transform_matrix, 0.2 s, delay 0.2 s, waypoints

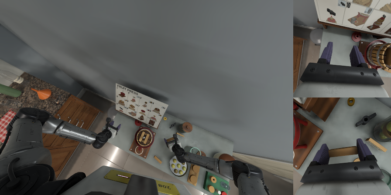R 227 -194 104, 52 32 -79, 52 -85 0, 75. L 242 258 241, 63 -13 -77, -21 -98 0, 50. Base. Head 11 69. Camera 215 11 1023, 36 7 -93, 19 -98 0
right matrix: 0.676 0.521 0.522 0.227 0.414 -0.854 0.315 -0.194 0.610 0.003 -0.793 0.104; gripper: 0.075
left matrix: 0.750 -0.210 0.628 0.242 -0.162 -0.978 -0.134 0.258 0.642 -0.002 -0.767 0.241; gripper: 0.050
base: 0.000 0.000 0.000
head: 0.195 1.199

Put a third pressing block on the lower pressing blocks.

right matrix: 0.741 0.342 0.578 0.174 0.268 -0.940 0.212 -0.133 0.615 -0.002 -0.788 0.164; gripper: 0.065
left matrix: 0.750 -0.210 0.628 0.242 -0.163 -0.978 -0.133 0.258 0.641 -0.003 -0.767 0.241
